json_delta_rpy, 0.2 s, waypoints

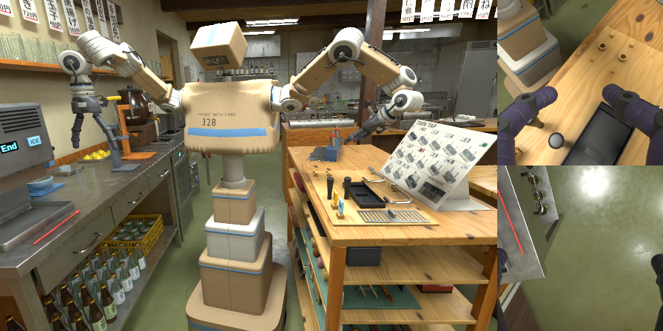R 489 -282 1140, 0 0 -100, 0 100 0, 126, tips 0 -74 146, 0 74 147. L 92 519 1081, -51 -57 -65, -75 66 1, 40, tips 0 28 146, 0 -28 147. Base. Camera 1112 386 1296, -92 -25 -30, -25 97 -4

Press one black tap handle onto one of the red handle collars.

{"right": {"position": {"x": -0.2, "y": -0.8, "z": -0.2}, "thumb": {"thumb_x": 0.0, "thumb_y": 0.1, "thumb_z": 0.0}, "index": {"index_x": 0.0, "index_y": -0.1, "index_z": 0.0}}, "left": {"position": {"x": -0.2, "y": -0.7, "z": 0.4}, "thumb": {"thumb_x": 0.0, "thumb_y": 0.1, "thumb_z": 0.0}, "index": {"index_x": 0.0, "index_y": -0.1, "index_z": -0.1}}, "base": {"forward": 22.2, "left": 1.1, "turn_left": -0.7}}
